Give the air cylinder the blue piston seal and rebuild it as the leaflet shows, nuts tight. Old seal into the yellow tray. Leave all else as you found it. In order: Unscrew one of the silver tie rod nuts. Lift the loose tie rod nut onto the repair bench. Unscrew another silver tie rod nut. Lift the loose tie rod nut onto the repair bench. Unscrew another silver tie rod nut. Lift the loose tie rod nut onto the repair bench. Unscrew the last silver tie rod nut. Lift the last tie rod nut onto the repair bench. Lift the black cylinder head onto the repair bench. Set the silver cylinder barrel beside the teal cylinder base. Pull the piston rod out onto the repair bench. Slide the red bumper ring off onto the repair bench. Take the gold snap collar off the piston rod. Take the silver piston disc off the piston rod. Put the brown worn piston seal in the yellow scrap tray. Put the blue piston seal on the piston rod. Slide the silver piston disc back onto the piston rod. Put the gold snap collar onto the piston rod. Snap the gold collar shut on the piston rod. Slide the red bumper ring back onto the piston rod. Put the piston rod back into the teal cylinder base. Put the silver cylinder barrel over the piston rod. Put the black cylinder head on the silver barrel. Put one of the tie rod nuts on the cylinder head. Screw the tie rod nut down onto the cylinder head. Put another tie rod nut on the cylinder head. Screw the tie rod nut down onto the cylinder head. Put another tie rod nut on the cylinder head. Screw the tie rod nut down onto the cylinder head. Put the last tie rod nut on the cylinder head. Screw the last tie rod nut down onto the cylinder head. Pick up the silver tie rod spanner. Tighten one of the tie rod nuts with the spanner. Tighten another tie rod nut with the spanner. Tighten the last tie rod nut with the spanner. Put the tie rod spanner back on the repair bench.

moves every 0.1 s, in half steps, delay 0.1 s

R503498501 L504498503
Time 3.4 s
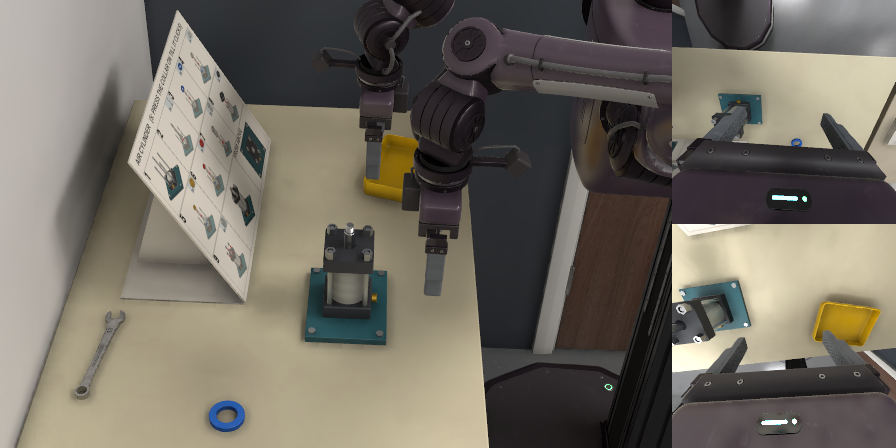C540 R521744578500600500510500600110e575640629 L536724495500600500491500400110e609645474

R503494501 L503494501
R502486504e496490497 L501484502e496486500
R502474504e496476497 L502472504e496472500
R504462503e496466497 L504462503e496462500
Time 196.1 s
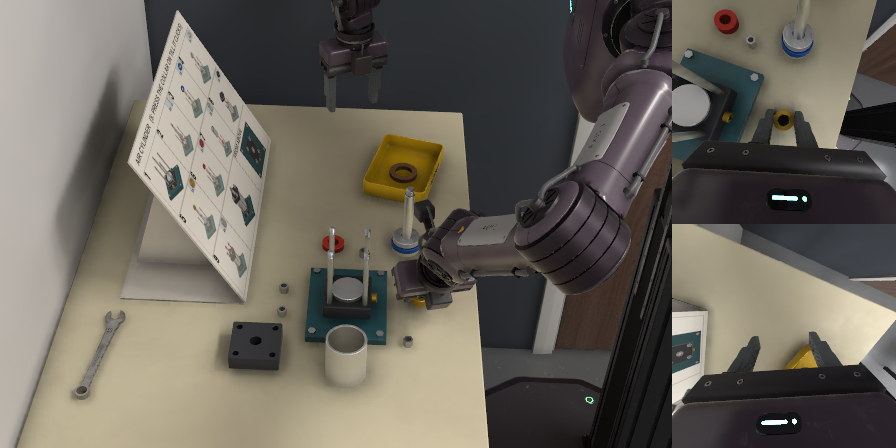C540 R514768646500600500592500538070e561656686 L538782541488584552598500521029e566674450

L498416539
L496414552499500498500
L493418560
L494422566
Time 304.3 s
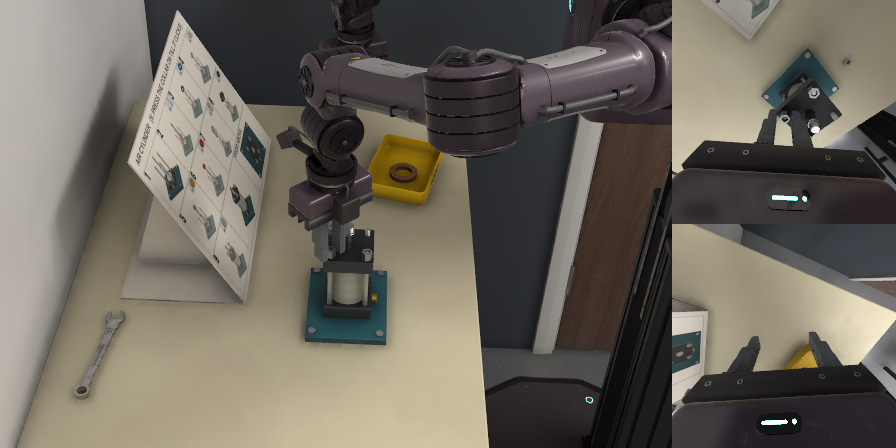C540 R514768646500600500592500538070e561655685 L503752529500600500572500569020e540650473

L503498501500392500500
L502498499500390500500e499514498
L504500498500390500500
L502498499501392502500
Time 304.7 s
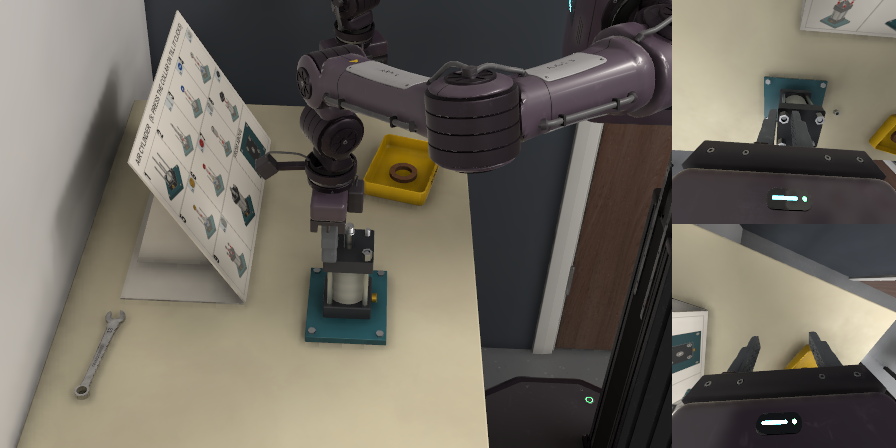C540 R514767646500600500592500538070e561655685 L503752529500600500497500600020e540654471

L504500498500392500500e497502504
L502498499500392500500
L502498499500390500500e497506504
L502498499500390500500e498496501
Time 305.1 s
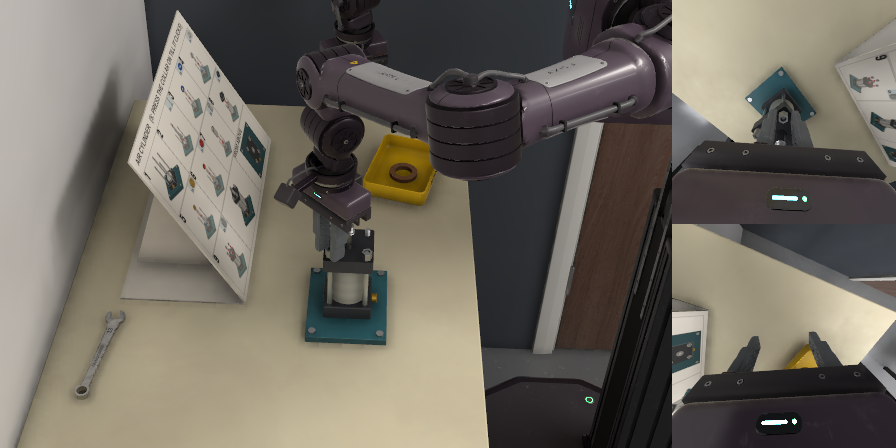C540 R514768646500600500592500538070e561655685 L503752529500600500424500565020e541656471

L503498501500392500500e497496504
L503498501500392500500e498504501
L504498498500398500480e497494504
L502498499500438500500
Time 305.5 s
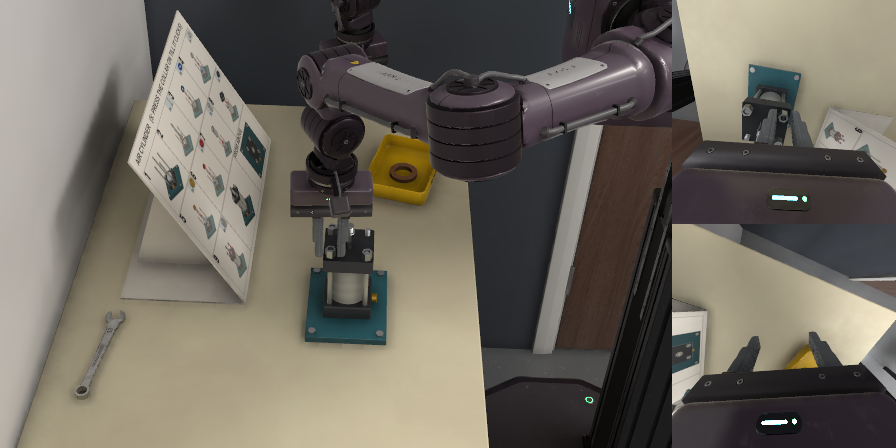C540 R514768646500600500592500538070e561656686 L504752529500600500401500487020e541656471

L502498499500480500500
L504500498
hold
hold
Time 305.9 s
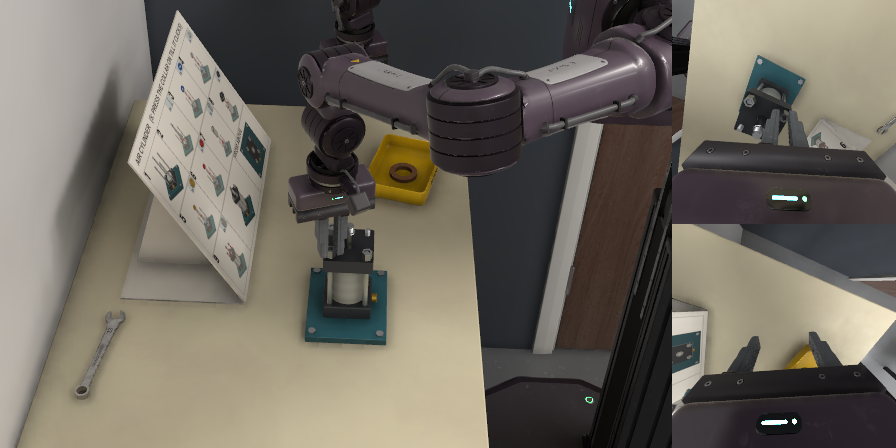C540 R514768646500600500592500538070e561656685 L504752529500600500405500469012e541655471

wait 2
L501500497500548500500
L501500497500596500500
L501500497500612500500e496478509
L499500498500614500500
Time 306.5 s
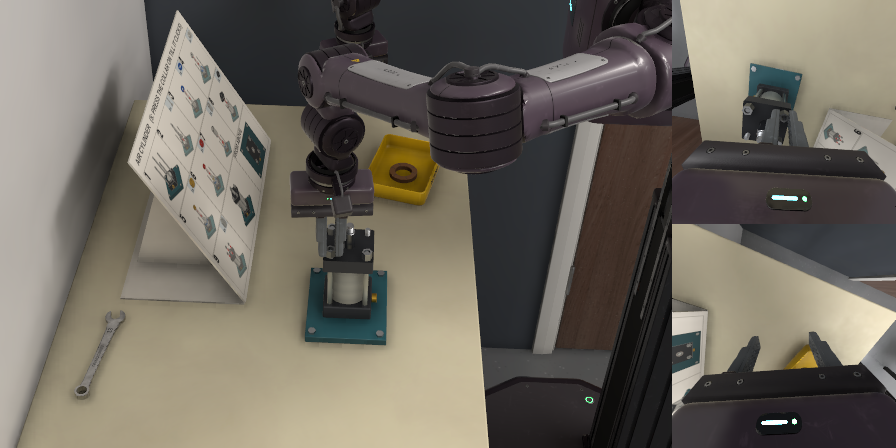C540 R514768646500600500592500538070e561656685 L504752529500600500400500505012e541654471

L499500498501614502500
L499500498501614502500e494478514
L499500498499614503500
L499500498499614503500
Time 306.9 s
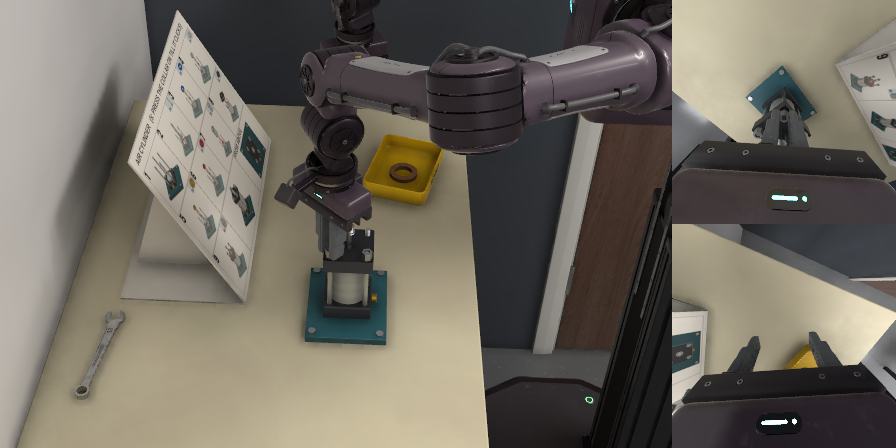C540 R514767646500600500592500538070e561655685 L504752529501600500439500579012e540649473

L499500498501614502500
L499500498501614502500
L499500498501614502500e498492508
L500500500501614502500e497504504
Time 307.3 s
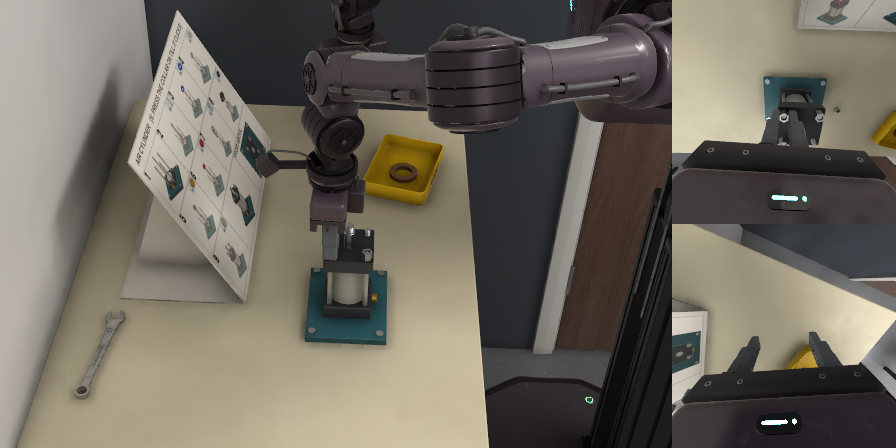C540 R514768646500600500592500538070e561655685 L504752529500600500522500598012e540645475

L500500500501614502500e497504504
L500500500501614502500
L500500500501614502500e497502504
L500500500501614502500e498506501
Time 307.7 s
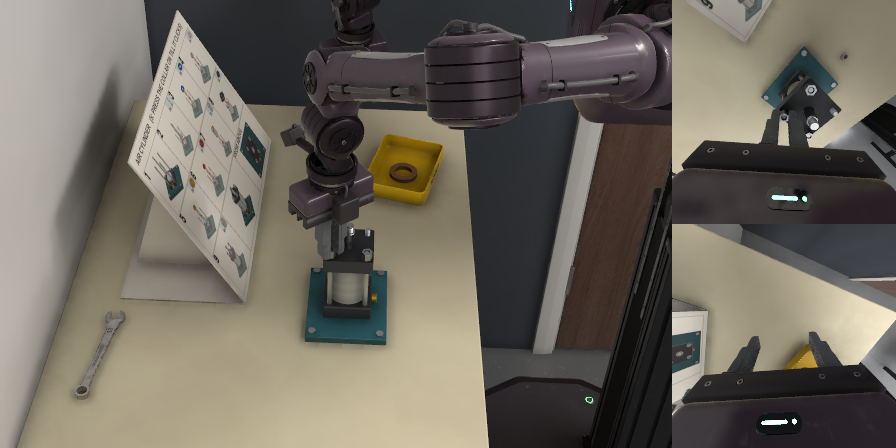C540 R514768646500600500592500538070e561655685 L504752529500600500589500546012e540644476

L500500500501614502500e498506501
L500500500501612502500
L500500500501612502500
L500500500501606502510
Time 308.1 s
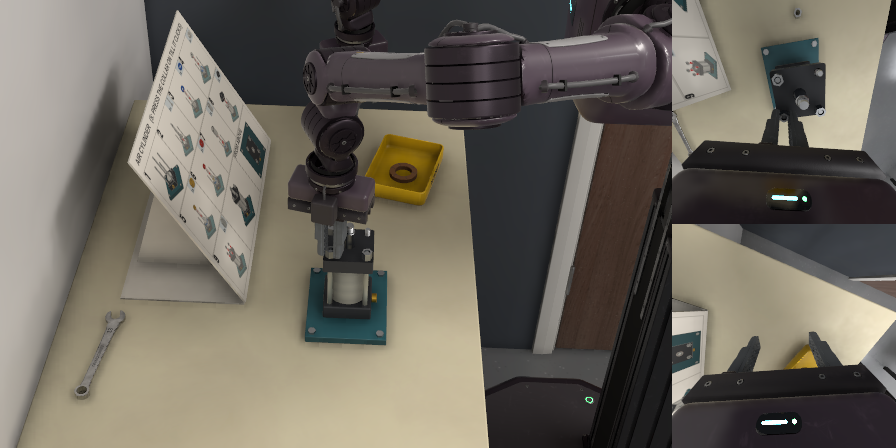C540 R514768646500600500592500538070e561655685 L504752529500600500592500462012e540644476

L500500500500566500508
hold
L500500500501502502500
hold
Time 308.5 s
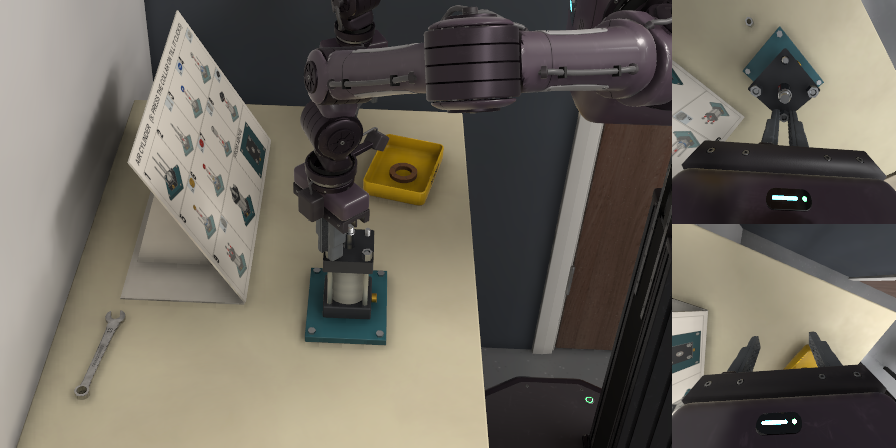C540 R514768646500600500592500538070e561655685 L504752529501600500562500422012e539641478

hold
L505498497500492500500
L504498498500452500500
L504498498500408500500
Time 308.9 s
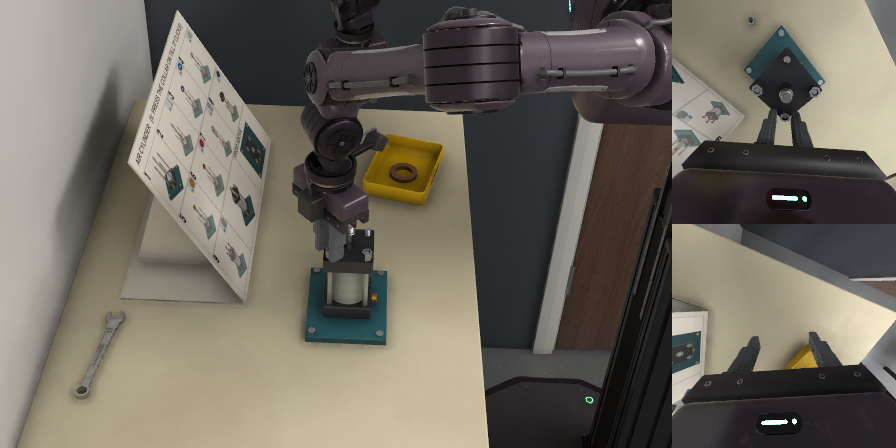C540 R514768646500600500592500538070e561655685 L503752529500600500564500423020e540641477

L504500498500390500500
L502500499500388500500
L502498499500386500500e498518496
L502498499500386500500
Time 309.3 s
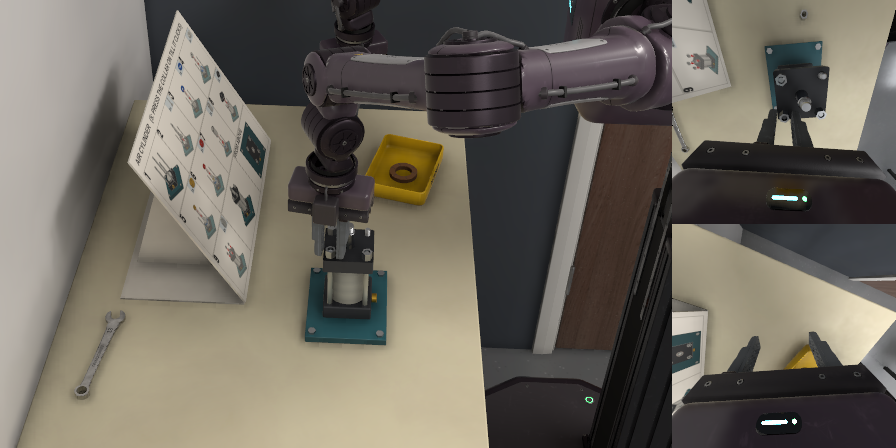C540 R514768646500600500592500538070e561655685 L504752529500600500599500490020e540647474

L503498501500386500500
L502500499500386500500
L502500499500386500500
L504500498500386500500e500518496
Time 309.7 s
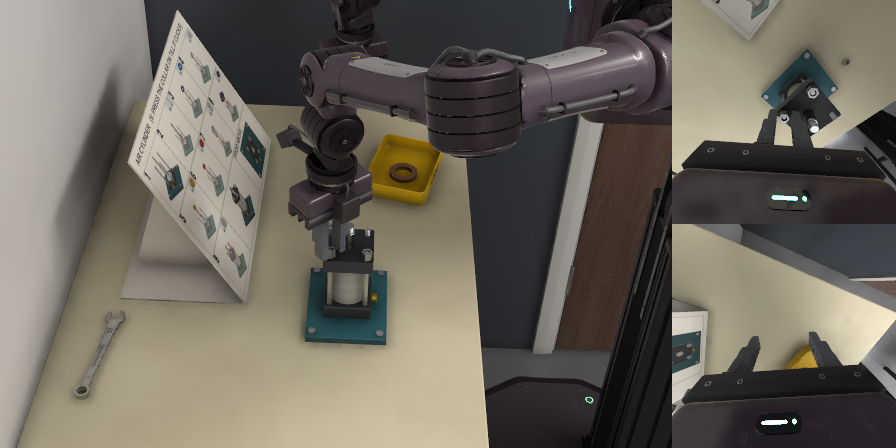C540 R514768646500600500592500538070e561655685 L503752529500600500572500570020e540651472

L502498499500388500500
L502498499500388500500
L503500501500386500500e499514498
L504500498500386500500e497498504
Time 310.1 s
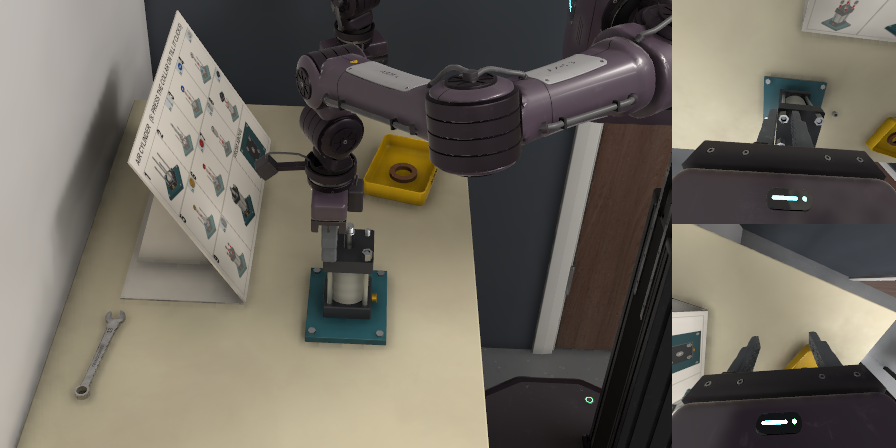C540 R514768646500600500592500538070e561655685 L503752529500600500493500600020e541655471

L502498499500386500500
L503498501500386500500e498504501
L502500499500388500500e497496504
L502498499500388500500
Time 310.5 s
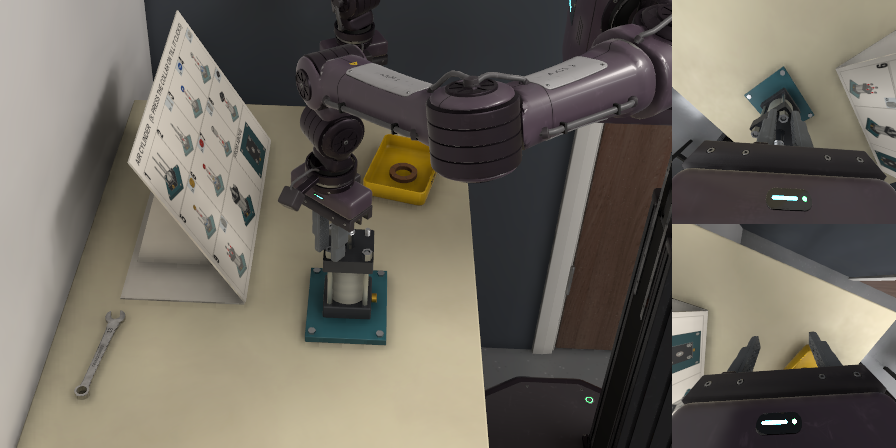C540 R514768646500600500592500538070e561655685 L504752529500600500419500558020e541656470

L503498501500386500500e495498507
Re496504497 L502500499500386500500e496494505
L502498499500386500500
L504500498500386500500e497502504
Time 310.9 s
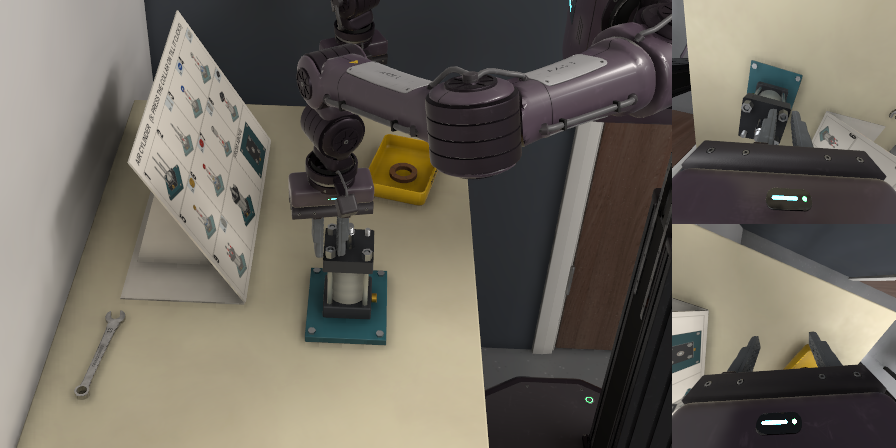C540 R513767646500600500592500538070e561656686 L503752529499600500403499476020e541655471

L502498499500386500500e495496507
L502498499502394499480
L504500498502436499500
L504500498500478500500
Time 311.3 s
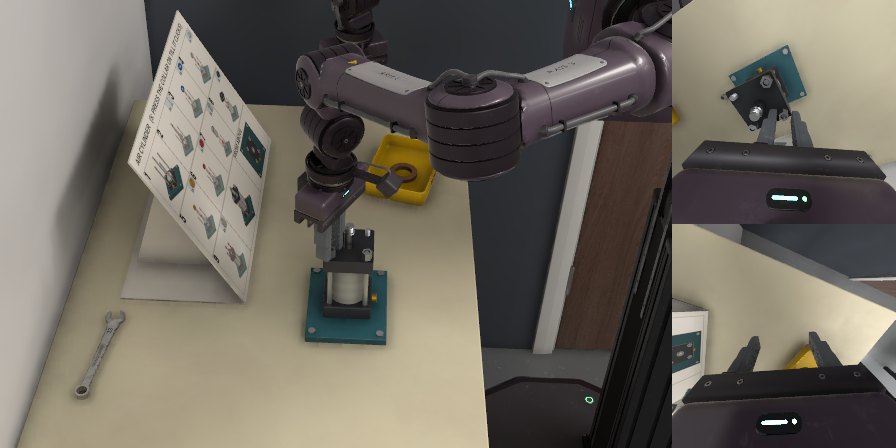C540 R514767646500600500592500538070e561655686 L503752529500600500455500411020e541657470

hold
hold
hold
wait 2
L502498499500550500500e497488506
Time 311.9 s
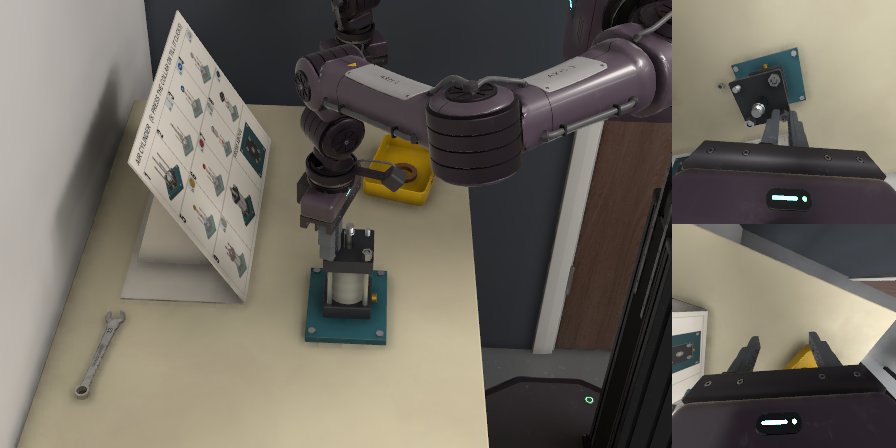C540 R514768646500600500592500538070e561656686 L504752529500600500463500407012e541657470

L502498499500600500500
L502498499498616501500
L501498497499618503500e493478513
L501498497501616502500
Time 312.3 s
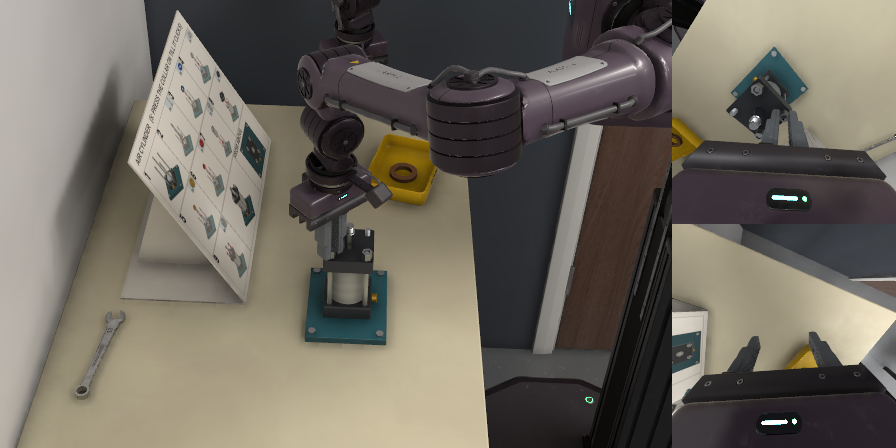C540 R514767646500600500592500538070e561657686 L504752529500600500417500444012e541655471

L501498497500616500500
L501498497498618501500e494478514
L501498497499618503500
L499498498501616502500e495476516
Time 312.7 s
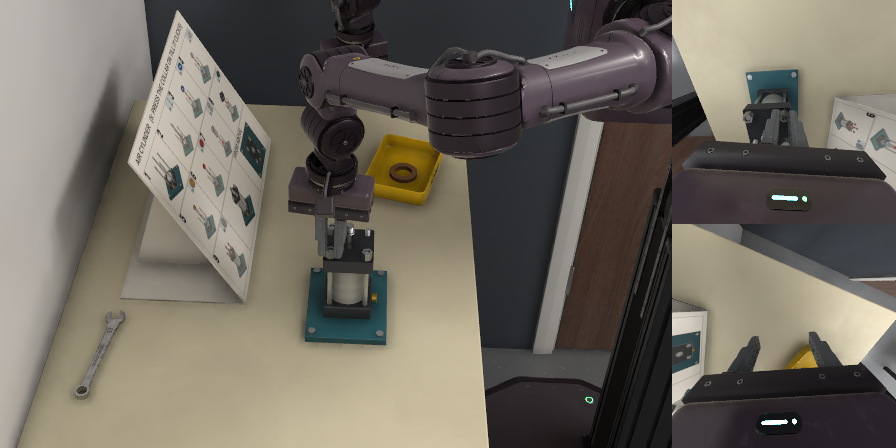C540 R514768646500600500592500538070e561656686 L504752529500600500405500530012e540650473

L499498498500616500500
L499498498499618503500
L499498498499618503500e498492505
L499498498501616502500
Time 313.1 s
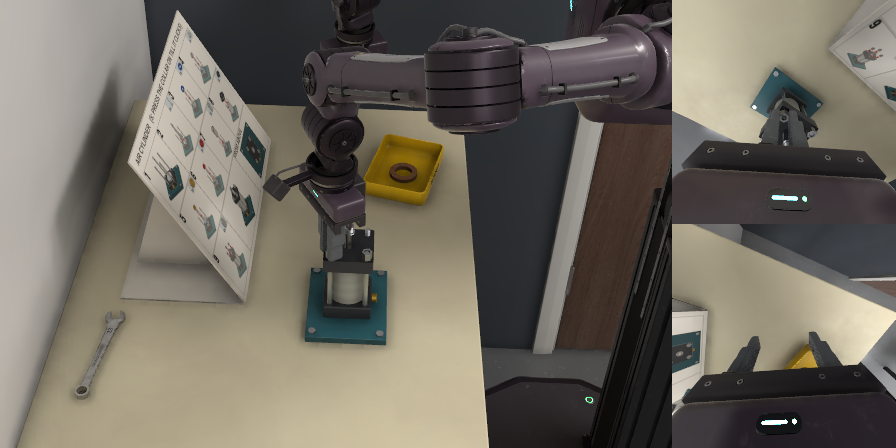C540 R514768646500600500592500538070e561656686 L504752529500600500464500593012e540645475

L499498498501616502500e498504501
L499498498501618502500
L499498498501618502500e497504504
L500498500501616502500
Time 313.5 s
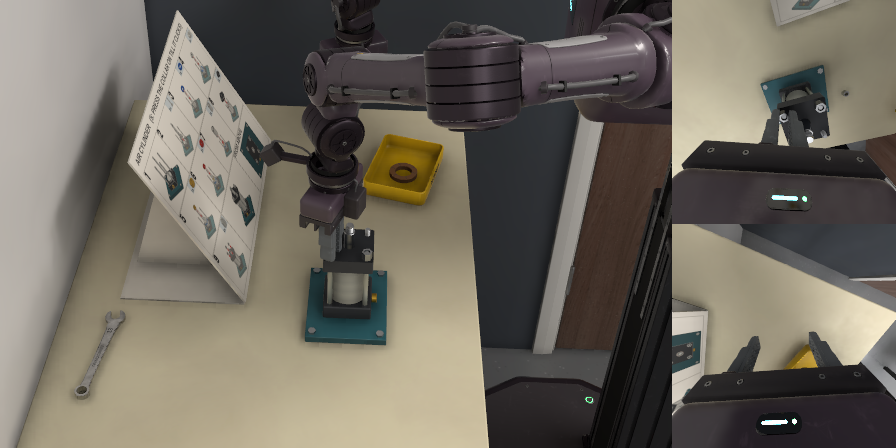C540 R514767646500600500592500538070e561656686 L504752529500600500551500586012e540644476

L500498500501616502500e498506501
L500498500501616502500
L500498500501616502500e498506501
L500498500501618502500
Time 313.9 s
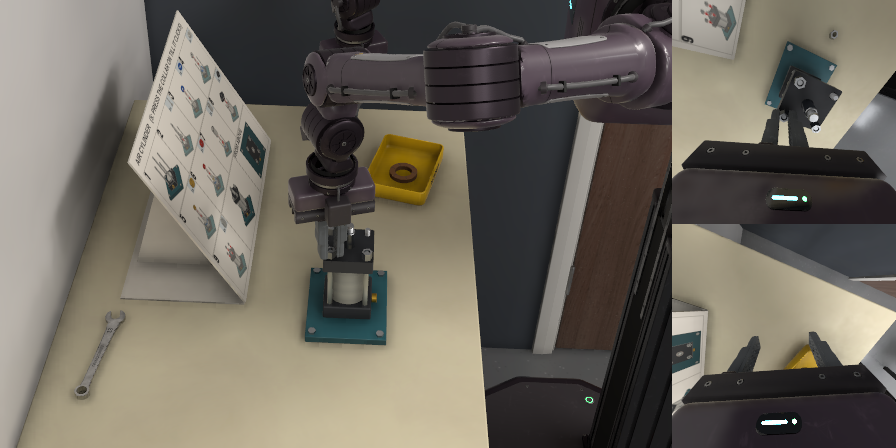C540 R514768646500600500592500538070e561656686 L504752529500600500599500514012e540644476

L500498500500610500510
L500498500500568500508
hold
L500498500501502502500
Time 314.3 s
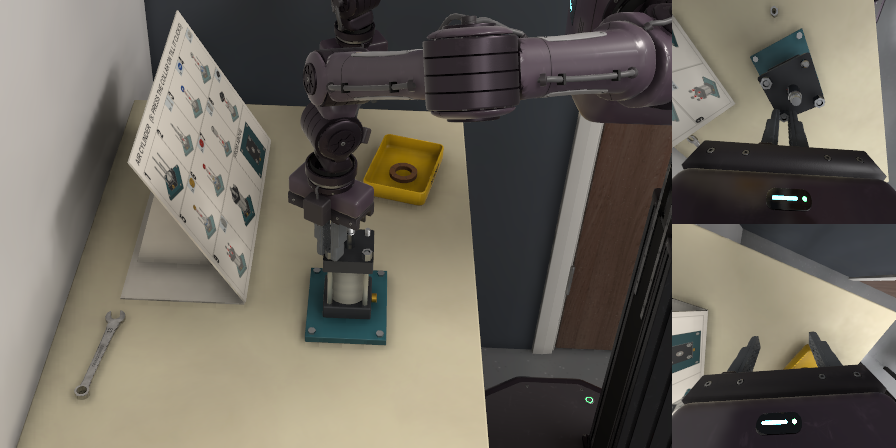C540 R514768646500600500592500538070e561656686 L504752529500600500583500444012e539643477

L504500498500492500500
L504500498500452500500
L504500498500408500500
L504500498500390500500
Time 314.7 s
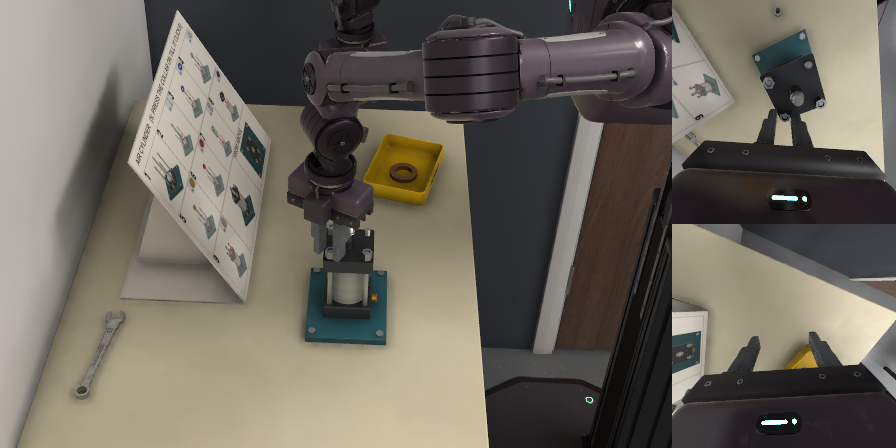C540 R514768646500600500592500538070e561656686 L503752529500600500590500456020e539644476

L502498499500386500500
L502498499500386500500e498522496
L504500500500386500500
L504500500500386500500
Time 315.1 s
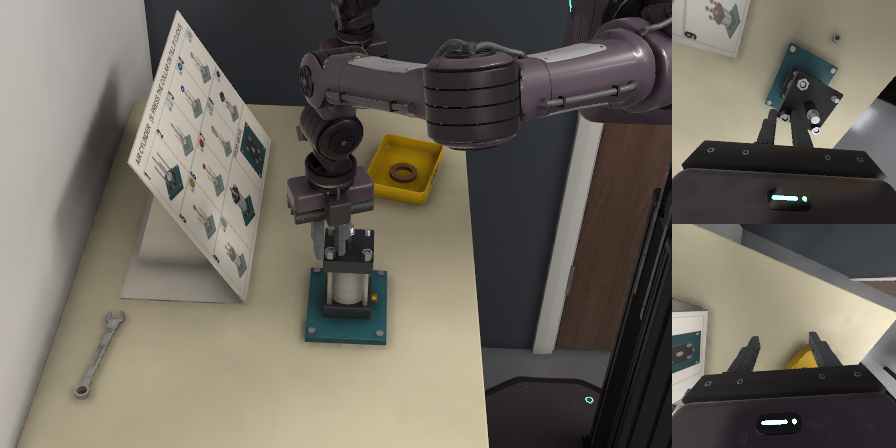C540 R514768646500600500592500538070e561656686 L503752529500600500592500540020e540649473

L502498499500386500500
L502498499500388500500e499516498
L502500499500386500500
L502498499500386500500
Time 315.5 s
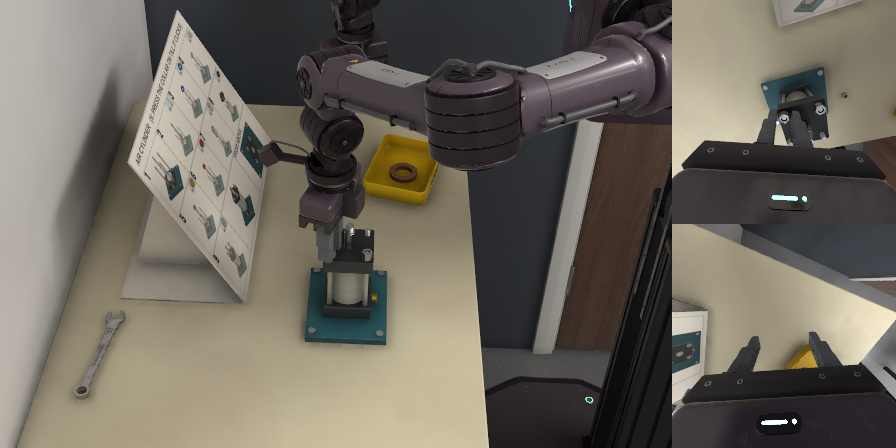C540 R514768646500600500592500538070e561656686 L504752529500600500529500596020e540654472

L504498498500386500500e501516497
L502500499500388500500e497498504
L503498501500388500500
L503498501500386500500e497500504
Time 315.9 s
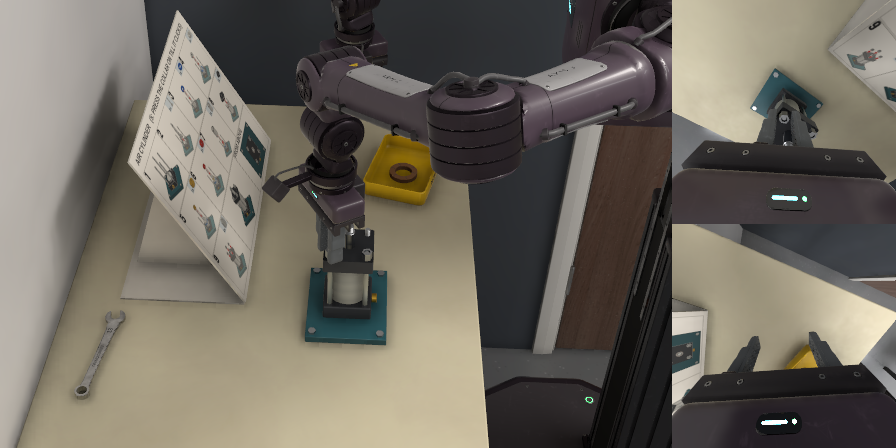C540 R514768646500600500592500538070e561657686 L504752529500600500445500583020e541656471

L504500498500386500500e497492506
L502498499500386500500
L503498501500386500500e496500505
L502500499500386500500e495498507
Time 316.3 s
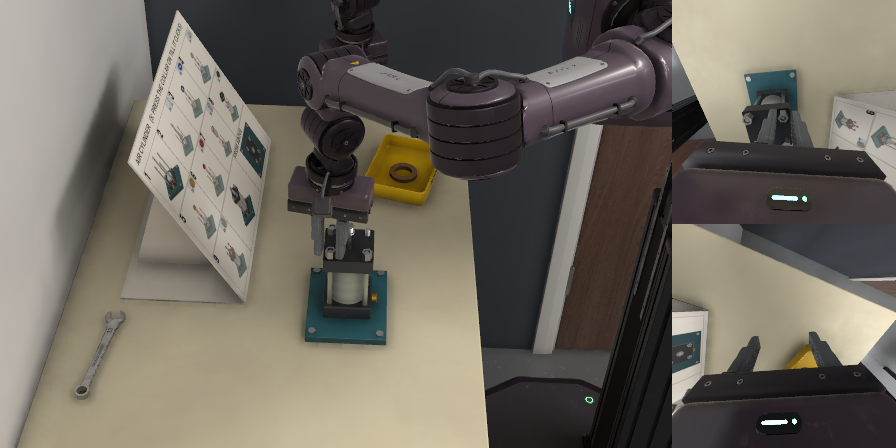C540 R514767646500600500592500538070e561656686 L504752529500600500401500511020e541656470

L502498499500388500500
L504500498502388499500e499498503
L502500499502386499500
L502498499500386500500
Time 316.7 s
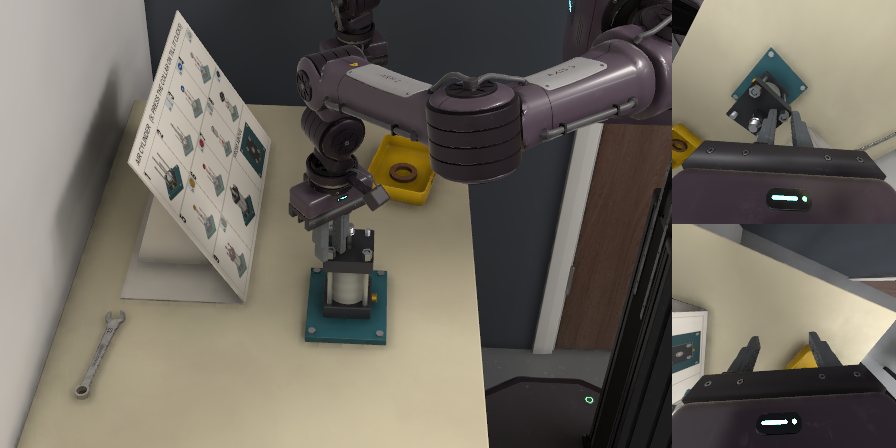C540 R514768646500600500592500538070e561656686 L504752529500600500427500431020e541656471

L504498498500394500500e497512504
L504498498500436500500
L502498499500478500500
L502500499
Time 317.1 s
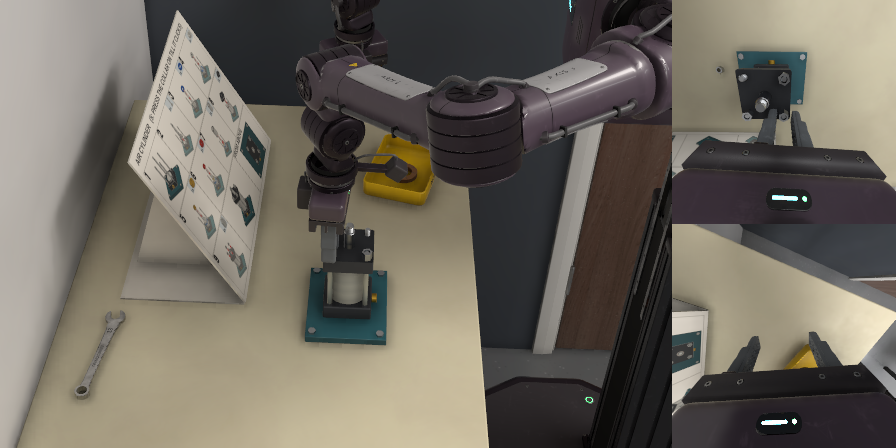C540 R514767646500600500592500538070e561656686 L504752529500600500490500401020e541658470

hold
L503500501500500500480
hold
L502498499
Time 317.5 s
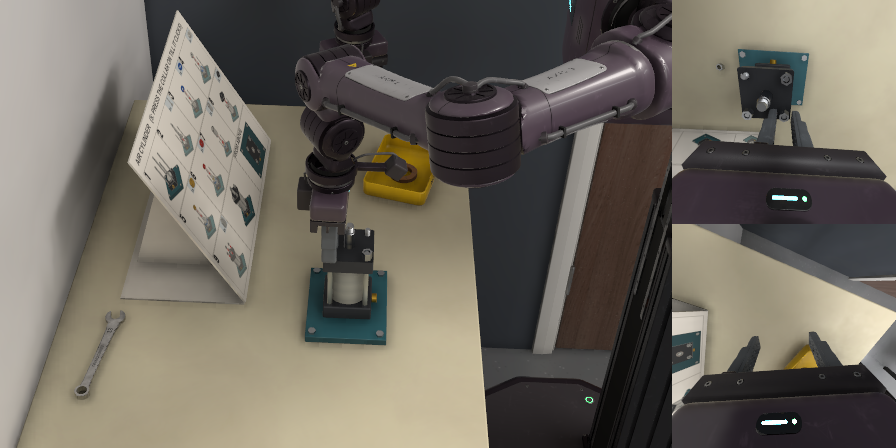C540 R514768646500600500592500538070e561656686 L504752529500600500492500400020e541658470

hold
hold
hold
hold
hold
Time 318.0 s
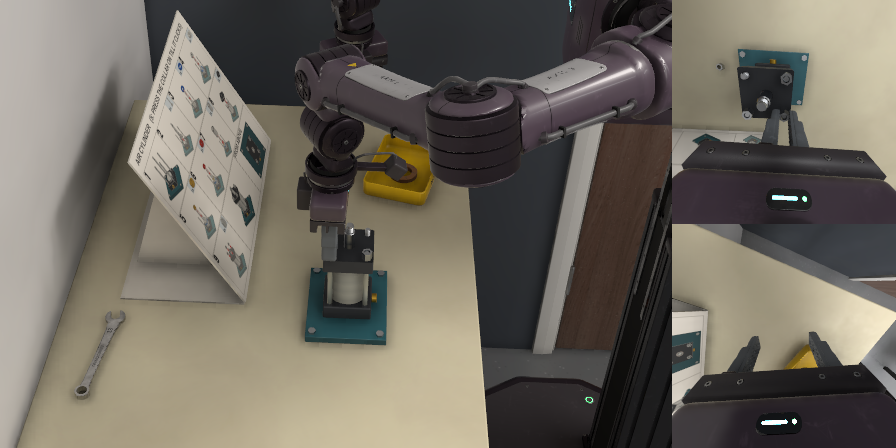C540 R514768646500600500592500538070e561656686 L504752529500600500492500400012e541658470

L504498498500508500500
L504500498500546500500
L504500498500586500500
L504500498500604500500
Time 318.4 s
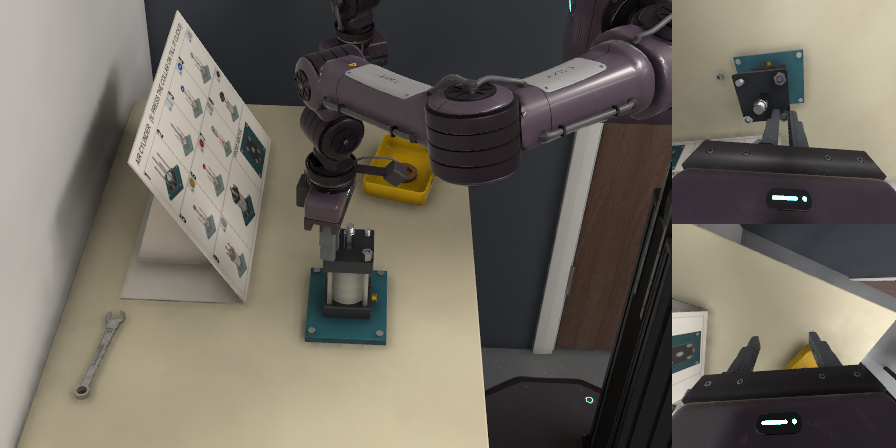C540 R514768646500600500592500538070e561656686 L504752529500600500468500405012e541657471

L504500498500608500500e494480510
L503500496500608500500
L501500497500608500500
L501500497500606500500e495480512
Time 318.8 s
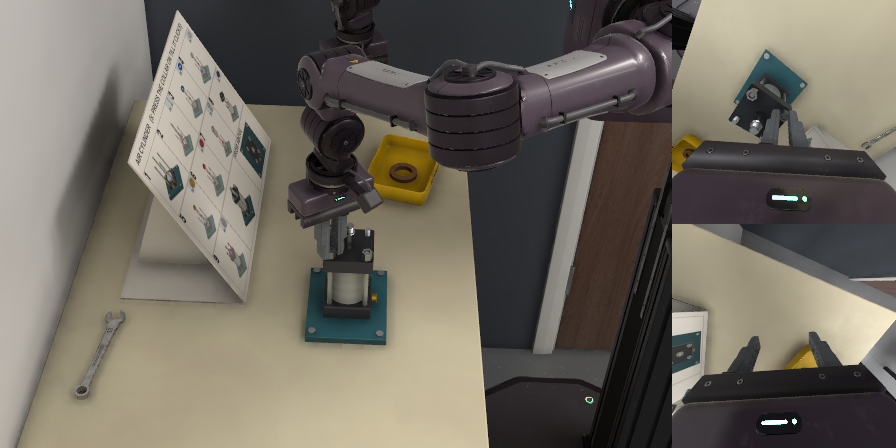C540 R514768646500600500592500538070e561656686 L504752529500600500409500460012e540654472

L501500497500606500500
L501500497501608502500
L500500496499608503500
L500500496499608503500e496476514
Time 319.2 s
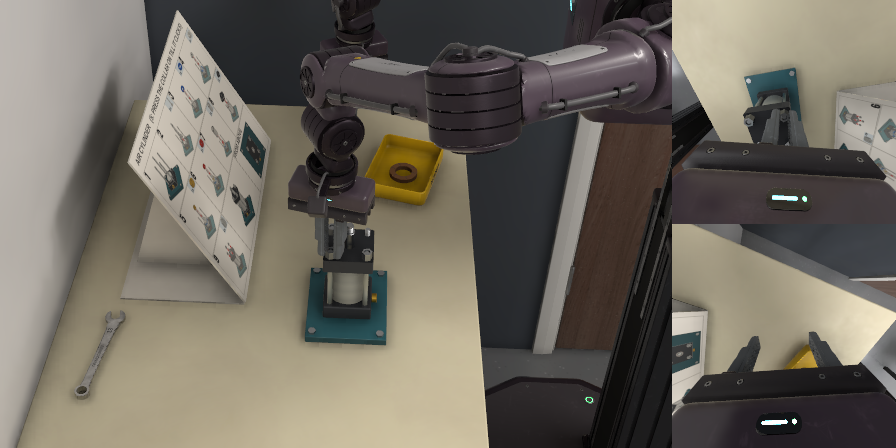C540 R514768646500600500592500538070e561656686 L504752529500600501408500540012e540650473

L498500496499606503500
L498500496498606501500
L498500496499608503500e496496509
L499500498501608502500
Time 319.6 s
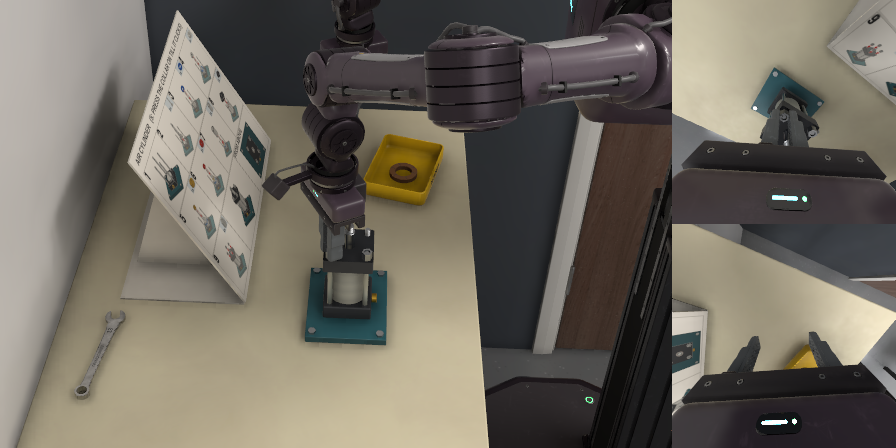C540 R514768646500600500592500538070e561656686 L504752529500600500467500594012e539645475

L497500499501606502500e498506501
L497500499501606502500
L497500499501608502500e497502504
L497500499501608502500e497502504
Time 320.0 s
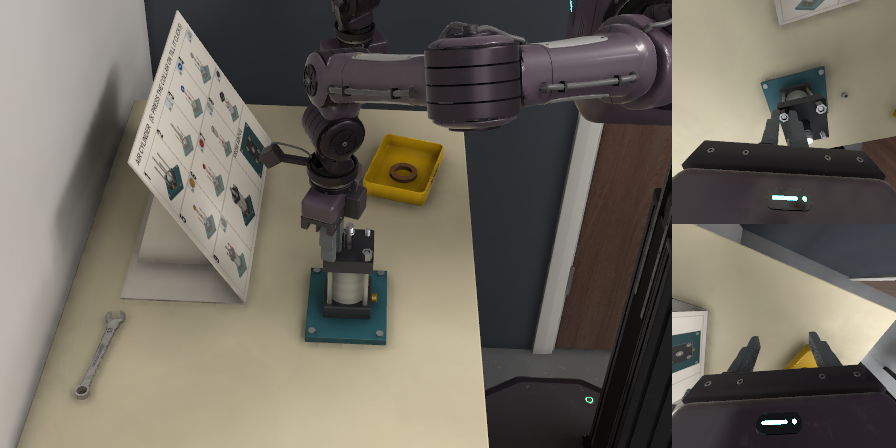C540 R514768646500600500592500538070e561656686 L504752529500600500547500588012e540645475

L498500501501606502500
L498500501501608502500e498504501
L498500501501600502510
L500500500501562502508
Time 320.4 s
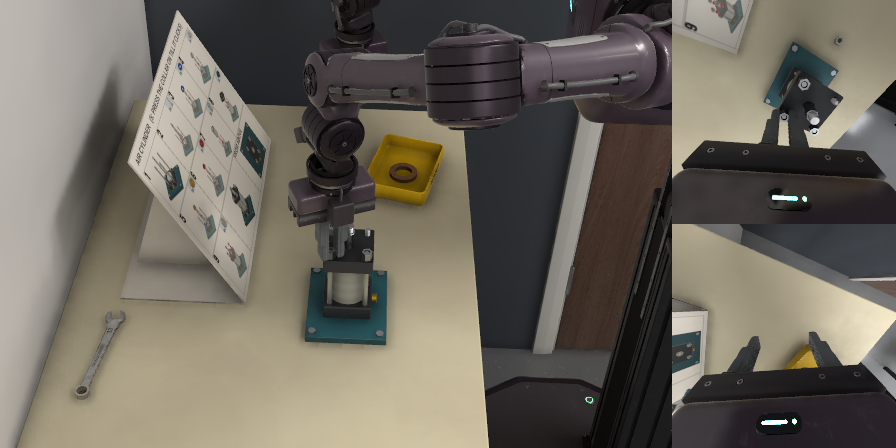C540 R514768646500600500592500538070e561656686 L504752529500600500596500526012e540644476

hold
L501500502500504500500
hold
hold
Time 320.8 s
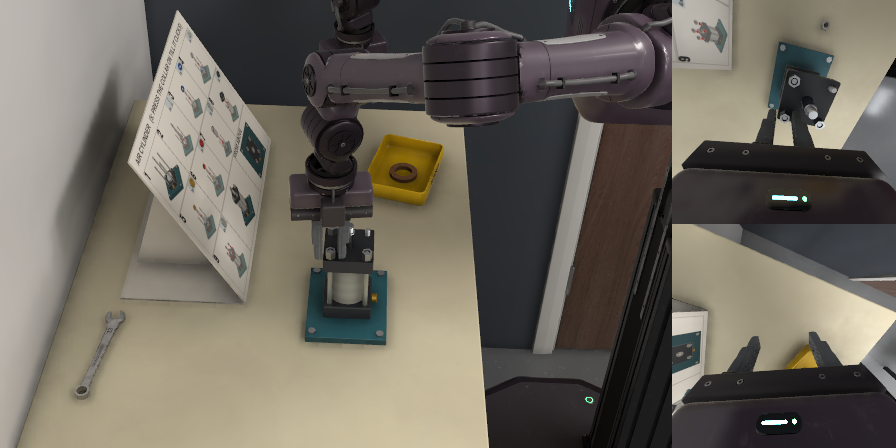C540 R513768646500600500592500538070e561656686 L504753529500600500600500508021e539644476

hold
hold
hold
L502462499500492500500
